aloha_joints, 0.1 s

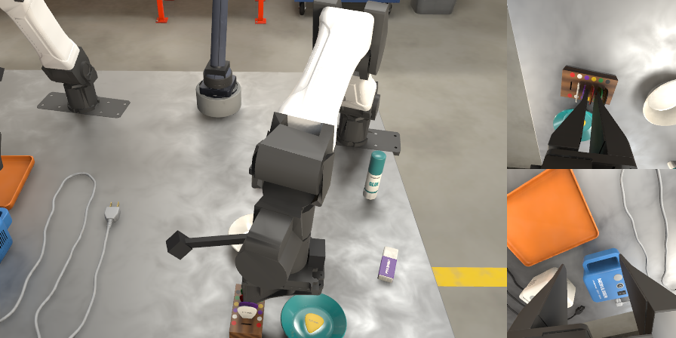R joints 1 25 75 81 90 2, 398 -294 116, -1 0 -100, 2 100 0, 75. L joints 11 43 64 72 89 106, 513 170 45, 2 -1 -100, -100 -9 -2, 10. Camera 893 245 618, -74 -14 -66, -19 98 1
[0.186, 0.743, 1.111, 1.262, 1.561, 1.852, 0.14, 0.013, 0.442, 1.303, 1.405, 1.572, 0.031, 1.00]

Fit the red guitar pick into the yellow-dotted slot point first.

[0.186, 0.743, 1.111, 1.262, 1.561, 1.852, 0.21, 0.013, 0.442, 1.303, 1.405, 1.572, 0.031, 1.00]
